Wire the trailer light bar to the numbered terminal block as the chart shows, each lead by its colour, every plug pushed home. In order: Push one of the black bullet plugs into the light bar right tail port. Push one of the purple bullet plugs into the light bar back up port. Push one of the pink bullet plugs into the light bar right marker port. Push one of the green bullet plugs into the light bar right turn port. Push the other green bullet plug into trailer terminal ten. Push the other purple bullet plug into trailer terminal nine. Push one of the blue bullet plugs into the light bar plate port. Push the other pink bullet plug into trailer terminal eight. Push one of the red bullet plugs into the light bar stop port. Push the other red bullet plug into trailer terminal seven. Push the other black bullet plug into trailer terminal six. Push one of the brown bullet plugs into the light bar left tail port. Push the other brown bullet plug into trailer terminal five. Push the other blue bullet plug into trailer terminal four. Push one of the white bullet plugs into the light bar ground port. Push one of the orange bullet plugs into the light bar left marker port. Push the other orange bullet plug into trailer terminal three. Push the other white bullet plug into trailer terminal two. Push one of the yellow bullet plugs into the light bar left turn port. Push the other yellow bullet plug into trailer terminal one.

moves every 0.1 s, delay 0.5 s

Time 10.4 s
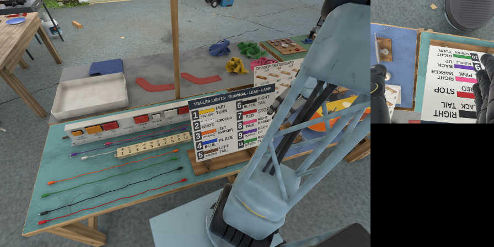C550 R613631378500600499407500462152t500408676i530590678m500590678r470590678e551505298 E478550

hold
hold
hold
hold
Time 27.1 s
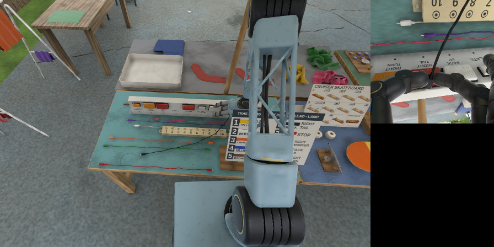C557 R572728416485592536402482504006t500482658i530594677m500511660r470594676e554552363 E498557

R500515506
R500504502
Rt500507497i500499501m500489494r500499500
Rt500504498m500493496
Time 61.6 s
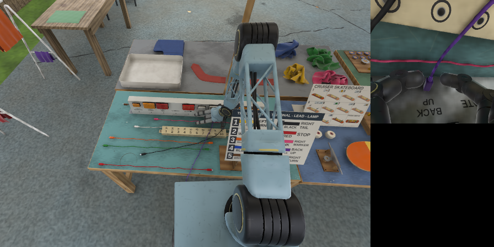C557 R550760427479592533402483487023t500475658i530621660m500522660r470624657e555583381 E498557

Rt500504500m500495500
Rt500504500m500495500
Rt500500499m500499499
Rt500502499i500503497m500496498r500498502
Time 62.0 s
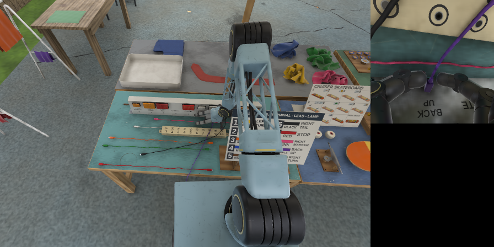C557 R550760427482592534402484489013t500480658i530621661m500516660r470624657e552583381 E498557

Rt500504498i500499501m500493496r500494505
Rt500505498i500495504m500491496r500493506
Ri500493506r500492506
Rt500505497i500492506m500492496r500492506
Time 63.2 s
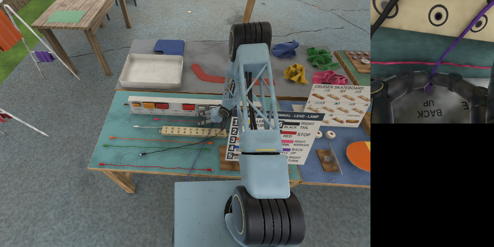C557 R551760427482592534402485489001t500484658i530607671m500508660r470610668e552583381 E498557

Ri500496502r500496502
hold
hold
Ri500496502r500499500
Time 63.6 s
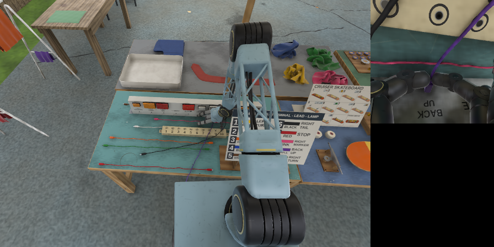C557 R551760427482592533402485489001t500485657i530607671m500509659r470601674e553583381 E498557

hold
hold
Ri500497501
hold
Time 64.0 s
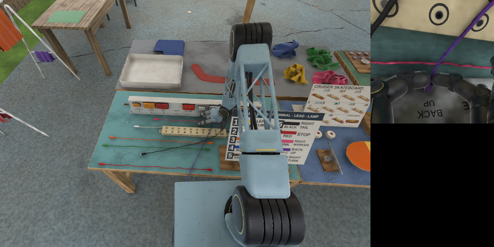C557 R551760427482592534402485489001t500485657i530603673m500509659r470595676e553583381 E498557

Ri500497501
Ri500496501
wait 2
R500499508
R500500508
R499501508
R499502508
R498501507
R497499507
R497497508
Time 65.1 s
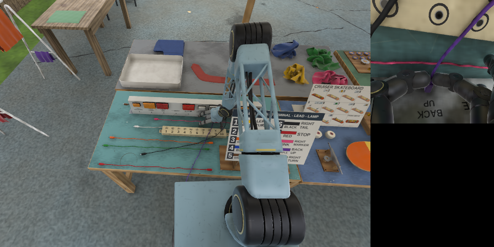C557 R551760427482592534402485489001t500485657i530594676m500509659r470594676e553583381 E498557

R499495508
R501495508
R503496507
R503499508
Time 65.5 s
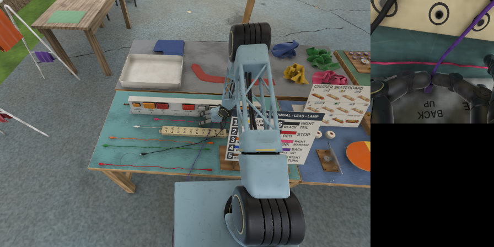C557 R551760428482592534402485489001t500485657i530594676m500509659r470594676e552584381 E498557

R503501508
R501501508
R498499507
R497498508
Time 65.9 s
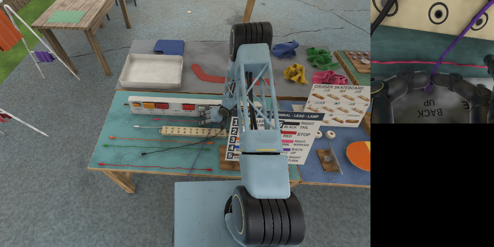C557 R551760427482592534402485489001t500485657i530594676m500509660r470594676e553583381 E498557

hold
hold
hold
hold
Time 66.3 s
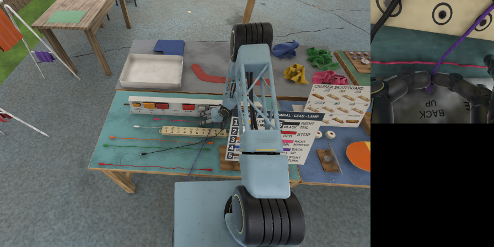C557 R552760428482592534402485489000t500486657i530594676m500509660r470594676e554584381 E498557

hold
R499500501500496500500t500503498i500504499m500493496r500503499
R499499502500493500500t500498499i500512494m500501498r500514493
R499499503500494500500t500493501i500522488m500510500r500521488
Rt500491502i500521487m500513500r500516490
Rt500491502i500516489m500512501r500516489
Rt500494501i500511491m500506501r500513490
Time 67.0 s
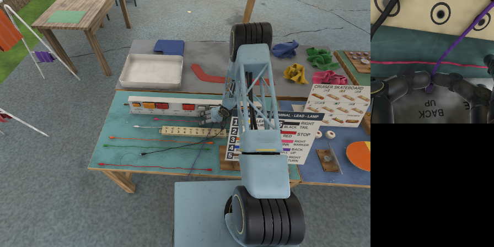C557 R551760428482592534402485489000t500485657i530594676m500509660r470594676e553583381 E498557

Rt500498500
hold
hold
R503488494
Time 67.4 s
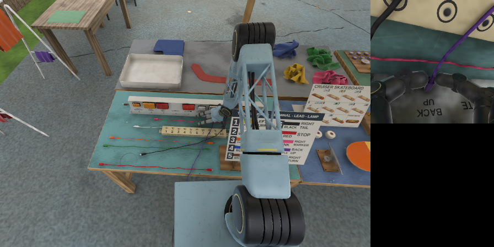C557 R551760428480592533403485483013t500480658i530614666m500517659r470612667e555583381 E498557

R504474489
R498459485
R485456483
R465468482e479467484
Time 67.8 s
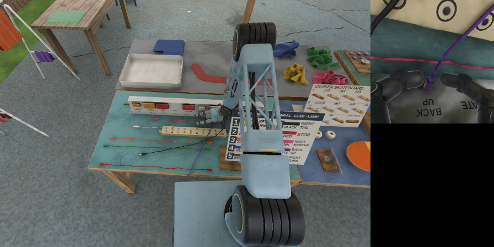C557 R551760428480592533403485483024t500475658i530624657m500523660r470624658e556583381 E498557

R448485480e459482490
R437498478e442494493
R434501478e434498491
R435501474498500501500e441498488
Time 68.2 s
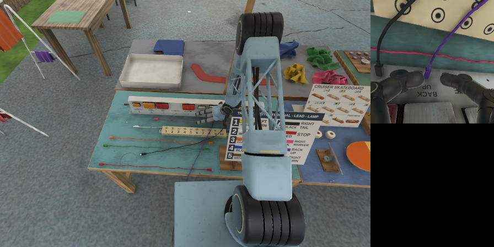C557 R550749424480592533403485483024t500475658i530625657m500523660r470624658e555574377 E498557

R439500469496502502500e452496487
R451501466493515503500e458494485
R465501464489533502500
R477501467488541501500
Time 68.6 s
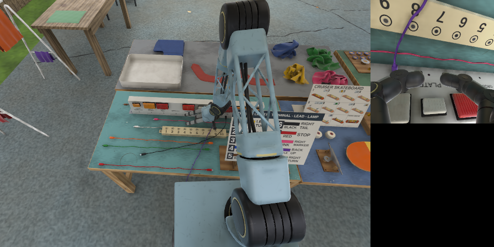C557 R531743415480592533403485483024t500475658i530625657m500523660r470624658e541565372 E498557

R487500473491538501500
R495500480493533500500
R498500482494530500500
R498500483495530500500
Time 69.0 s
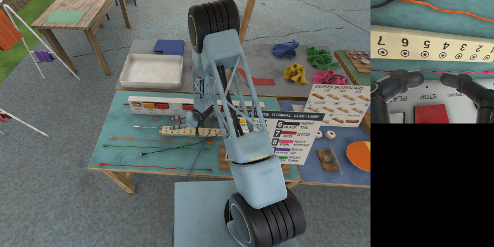C557 R509743403481594529402481497024t500475658i530625657m500523660r470624658e520564367 E498557

R500500483495531500500
R502500484496532500500
R503500485496532500500
R503500485496532500500
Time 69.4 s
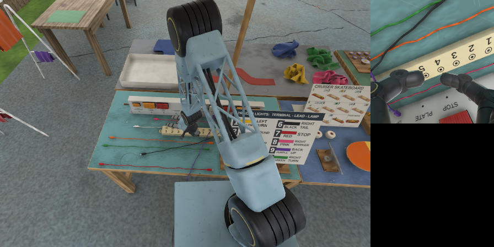C557 R504743393495597523414483549024t500475658i530625657m500523660r470624658e507561360 E498557

R503500485496533501500
R504500485496534501500
R505500486497535500500
R505500486497535500500
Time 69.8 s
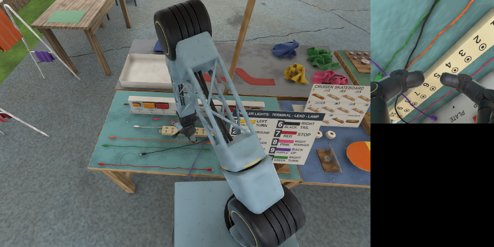C557 R505743386503598518444487582024t500475658i530625657m500523660r470624658e500561356 E498557

R505501486497536500500
R506501486496536501500
R506500486496536501500
R506500486496537500500
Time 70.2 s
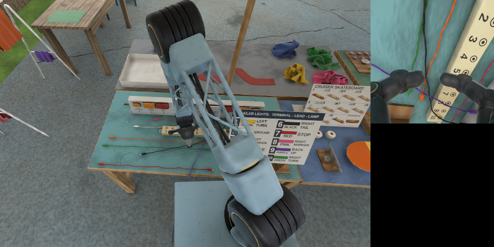C557 R506743380509599510488491599024t500475658i530625657m500523660r470624658e496560354 E498557

R506500486496538500500
R506500485496538500500
R508500485496538500500
R508501484495538500500
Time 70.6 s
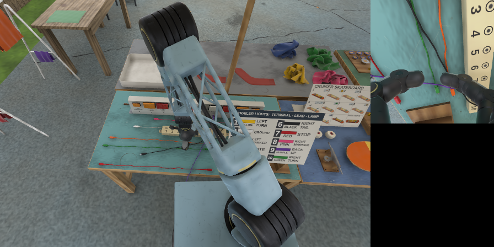C557 R509743374511599500538496593024t500475658i530625657m500523660r470624658e492561352 E498557

R508501484494539500500
R508501483494540500500e503505506
R508500482494540499500e505505507
R509500482493540499500e510505510
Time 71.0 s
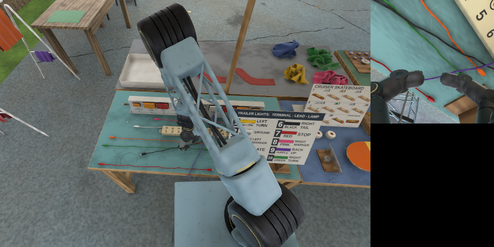C557 R511743368509599490580499560024t500475658i530625657m500523660r470624658e491562352 E498557

R509500481492538500500e515505512
R510501480491537500500
R510501479491537500500
R509500482492531500500
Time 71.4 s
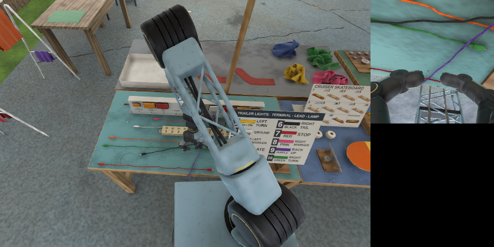C557 R514744361501598480600501509024t500475658i530625657m500523660r470624658e492563354 E498557

R506500490496517501500
R502500497
hold
hold
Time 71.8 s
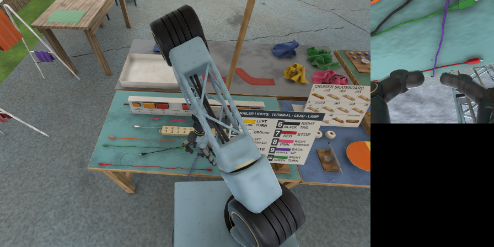C557 R517744353489595472590498456024t500475658i530625657m500523660r470624658e497565358 E498557

R500517500499507500500
R499534499499514500500e513533524
R498545499499518500500e516543529
R497543500500517500500e515541525
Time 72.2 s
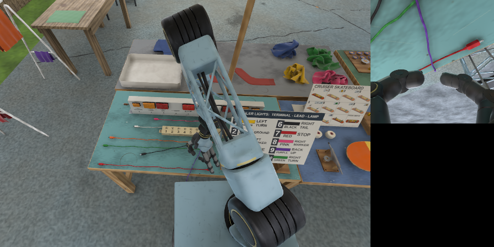C557 R519744349482594471578495438024t500475658i530625657m500523660r470624658e504566362 E498557

R496532496501512500500
R495521494
R496509495
hold
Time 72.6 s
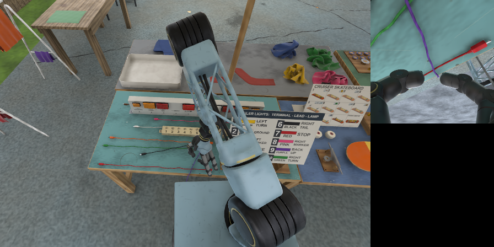C557 R518752349479594472570494429024t500475658i530625657m500523660r470624658e506573366 E498557

hold
hold
R500501499
R500502499
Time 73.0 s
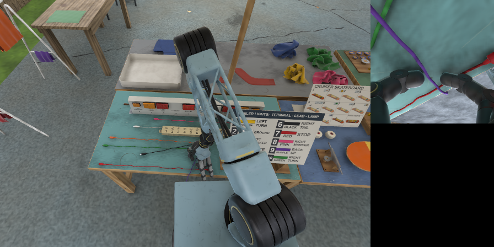C557 R516764347475594475560495420023t500476657i530625657m500523660r470624658e509586374 E498557

hold
hold
Rt500499502m500499500
R500502499t500501502m500498500
Rt500504501m500495500
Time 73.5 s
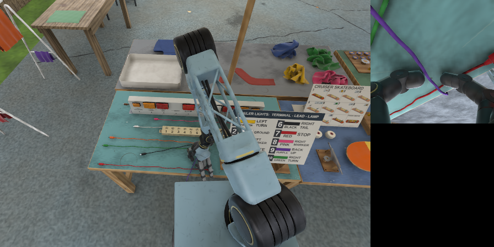C557 R516764347475594476560495420023t500476657i530625657m500523660r470624658e509586374 E498557

Rm500495500
Rm500495500
Rt500503501m500495500
Rm500495500
Rt500503501m500495500
Rt500503501m500495500
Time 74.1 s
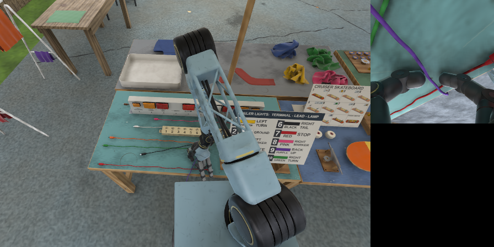C557 R516764347475594476560495420018t500478657i530625657m500520660r470624658e509586374 E498557

Rt500503501m500495500
R500503499t500503501m500495500
Rt500504501m500495500
R501502499m500495500
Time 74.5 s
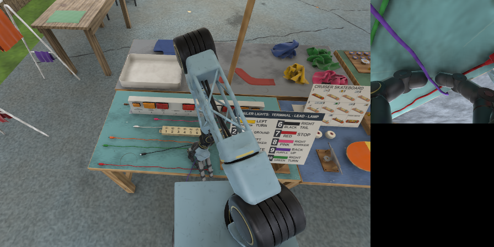C557 R516764347475594476560495420010t500481657i530625657m500514660r470624658e509586374 E498557

Rt500504501m500495500
Rt500504501
Rt500501500m500497499
R500503499t500503498i500497503m500493496r500498502
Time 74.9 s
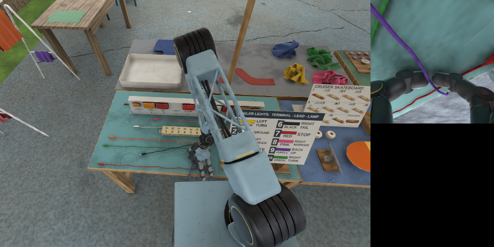C557 R516764347475594476560495420001t500484657i530625657m500508660r470624658e509587374 E498557

Rt500506497i500493506m500488493r500494505
R500502500t500506497i500493506m500488493r500490508
Ri500492506r500491507
Ri500492506r500492506
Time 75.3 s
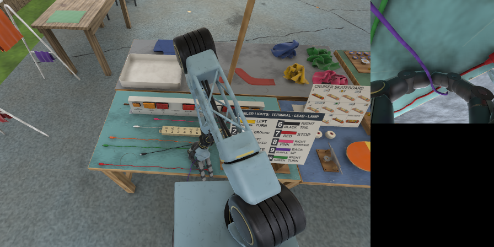C557 R516764347475594476560495420000t500486658i530625657m500507661r470624658e509586374 E498557

Rr500492505
Ri500492506r500492505
Rr500492505
Rr500492505
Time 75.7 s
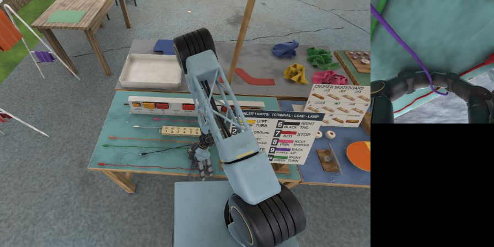C557 R516765347476594476560495420000t500487656i530622659m500504659r470617664e509587374 E498557

R500495500r500493504
R500485500i500492506
R497473500i500492506
R492464498t500505498i500492505m500491495r500498501
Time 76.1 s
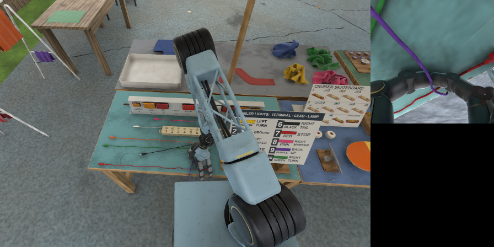C557 R516765347476594475559494420000t500487656i530620661m500505659r470607670e509587374 E498557

R486458496t500503499i500492505m500494497r500498501e494457477
R482457494499501500500t500502500i500492505m500495498e491456473
R479457492t500503499i500492505m500494497e489457470
R477458490499502500500t500505499i500492505m500493496r500499500e490458468
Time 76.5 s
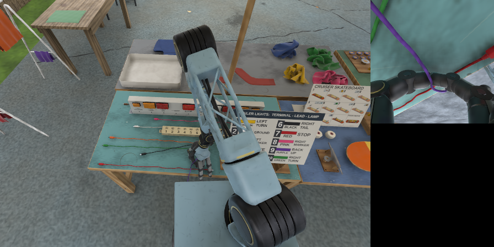C557 R516761347476594476559495420000t500487656i530614665m500505659r470600674e509584373 E498557

R473460491t500506498i500493504m500492495e488459465
R471463495500502500500t500506497m500491494r500499500e487463464
R468467499499502500500t500507496i500498501m500489493r500497501
R464471500499503500500
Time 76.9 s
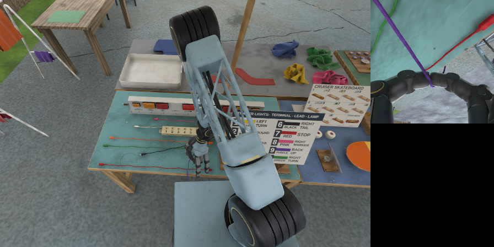C557 R511745346475594476559494419000t500486657i530605671m500504660r470598675e508568364 E498557

R459477502499503500500t500507497i500499500
R457483504499503500500
R455488507499502500500i500499500
R454492508499502500500i500498500e476499480
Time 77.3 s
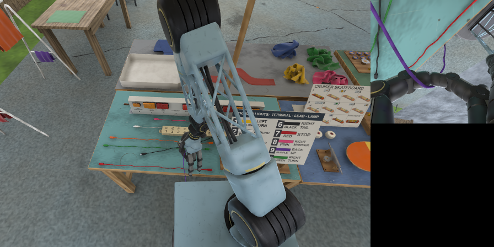C557 R500729343475594476556494418000t500486657i530598676m500504660r470597676e504551351 E498557

R454496510499503500500e476503483
R455499511499503500500e477507487
R456503513500503500500e479510491
R456506515500503501500e478513494
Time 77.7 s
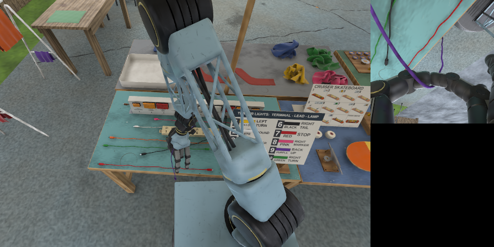C557 R484720345475594476553493415000t500487657i530596676m500504660r470595676e497543339 E498557

R458510516500503501500
R460513519
R462517520500502500500
R464520521500503500500
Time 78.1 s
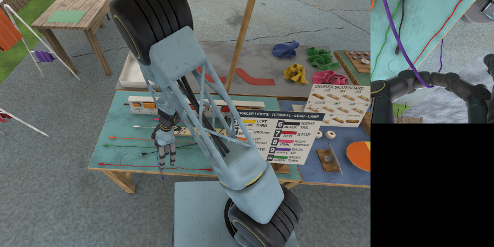C557 R466719349475594476550491414000t500487657i530594676m500504660r470594676e487543331 E498557

R466523521t500506497m500490494
R468526521500502501500
R471530520m500489493
R474534519t500507497
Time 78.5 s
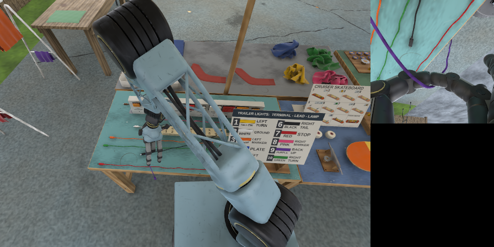C557 R449723356474593476547491412000t500487657i530594676m500504660r470594676e478550330 E498557

R478534517501501501500
R483530514
R489521510
R495511505
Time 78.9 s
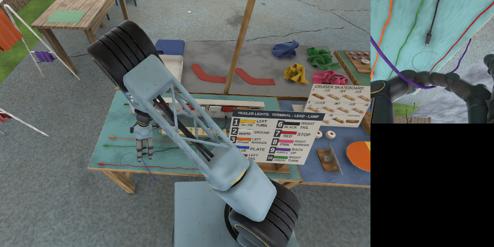C557 R435733364473593476544490411000t500487657i530594676m500504660r470594676e469562332 E498557

Rt500506497m500490494
Rt500504498i500500501m500493496
Rt500503499i500501500m500495497r500501500
Ri500502500r500502499
